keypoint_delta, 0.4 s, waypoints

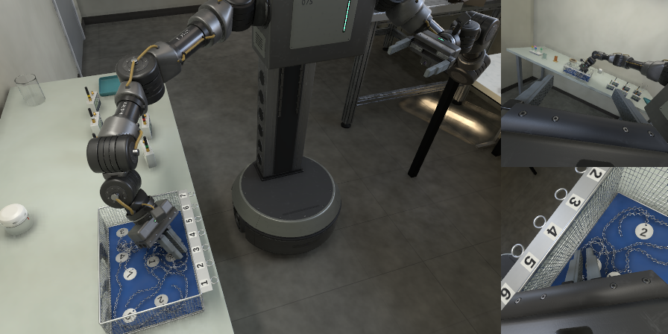R -168 731 473, 53 81 -26, -43 -1 -90, 9. L 414 429 850, -84 7 -54, -55 -10 83, 110. Camera 1534, 0 69 72, 100 0 0

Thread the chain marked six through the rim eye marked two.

R499507497497501493503501506 L500500500
